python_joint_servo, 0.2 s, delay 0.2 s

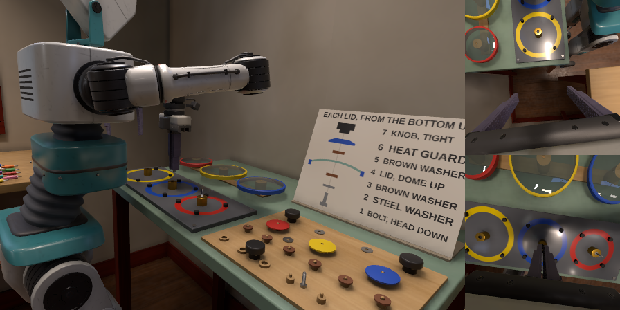R joints 99 23 -94 123 97 -85 103, 311 -43 80, 0 0 -100, -6 -100 0, 5. L joints 88 90 -73 120 106 -98 -58, 329 377 135, 0 -17 -99, -100 0 0, 128. Torso joints 359. Base. Camera -190 -850 308, 67 71 -19, 73 -68 4
right.servo_j([1.736, 0.396, -1.640, 2.141, 1.696, -1.481, 1.797])
right.gripper.move(0.005)
left.servo_j([1.541, 1.575, -1.279, 2.088, 1.854, -1.710, -1.012])
left.gripper.move(0.128)
torso.move(0.359)
base.move(0.000, 0.000, 0.000)

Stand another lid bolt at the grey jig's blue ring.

right.servo_j([1.700, 0.390, -1.677, 2.160, 1.638, -1.454, 1.815])
right.gripper.move(0.006)
